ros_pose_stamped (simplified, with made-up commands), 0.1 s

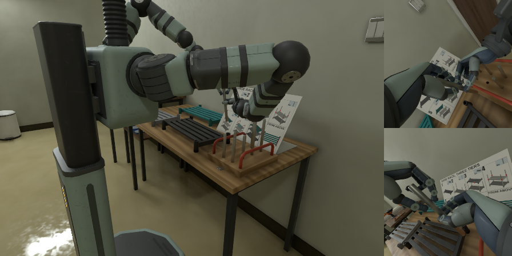R 498 -64 947, -1 99 -17, 100 1 0, 8, tips 12 26 105, 20 46 105, 6 47 106, -9 37 47. L 491 -52 991, 10 -14 -99, -86 48 -15, 13, tips 13 -25 105, 20 -51 105, 5 -51 106, -8 -34 55. Base. Camera -214 -678 1147, 60 73 -33, 77 -64 1
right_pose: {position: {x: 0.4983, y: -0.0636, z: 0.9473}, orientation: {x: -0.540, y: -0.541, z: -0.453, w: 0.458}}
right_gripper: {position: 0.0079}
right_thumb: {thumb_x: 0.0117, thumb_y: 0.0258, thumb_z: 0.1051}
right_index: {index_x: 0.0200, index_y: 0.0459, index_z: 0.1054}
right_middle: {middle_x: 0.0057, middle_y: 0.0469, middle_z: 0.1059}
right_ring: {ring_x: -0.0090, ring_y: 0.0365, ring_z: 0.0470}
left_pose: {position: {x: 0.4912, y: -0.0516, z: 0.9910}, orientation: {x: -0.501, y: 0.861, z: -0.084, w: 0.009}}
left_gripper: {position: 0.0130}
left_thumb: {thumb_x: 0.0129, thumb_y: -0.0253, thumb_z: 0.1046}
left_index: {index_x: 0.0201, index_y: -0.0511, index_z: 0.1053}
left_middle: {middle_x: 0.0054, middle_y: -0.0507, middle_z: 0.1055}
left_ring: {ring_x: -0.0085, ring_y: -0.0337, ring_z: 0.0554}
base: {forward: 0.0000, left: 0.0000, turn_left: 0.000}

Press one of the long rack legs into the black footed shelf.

right_pose: {position: {x: 0.4981, y: -0.0636, z: 0.9474}, orientation: {x: -0.540, y: -0.541, z: -0.453, w: 0.458}}
right_gripper: {position: 0.0000}
right_thumb: {thumb_x: 0.0114, thumb_y: 0.0386, thumb_z: 0.1012}
right_index: {index_x: 0.0190, index_y: 0.0415, index_z: 0.1037}
right_middle: {middle_x: 0.0046, middle_y: 0.0392, middle_z: 0.1029}
right_ring: {ring_x: -0.0090, ring_y: 0.0366, ring_z: 0.0470}
left_pose: {position: {x: 0.4909, y: -0.0515, z: 0.9912}, orientation: {x: -0.501, y: 0.861, z: -0.084, w: 0.009}}
left_gripper: {position: 0.0000}
left_thumb: {thumb_x: 0.0129, thumb_y: -0.0303, thumb_z: 0.1046}
left_index: {index_x: 0.0201, index_y: -0.0461, index_z: 0.1053}
left_middle: {middle_x: 0.0054, middle_y: -0.0447, middle_z: 0.1055}
left_ring: {ring_x: -0.0085, ring_y: -0.0337, ring_z: 0.0555}
base: {forward: 0.0000, left: -0.0001, turn_left: 0.000}
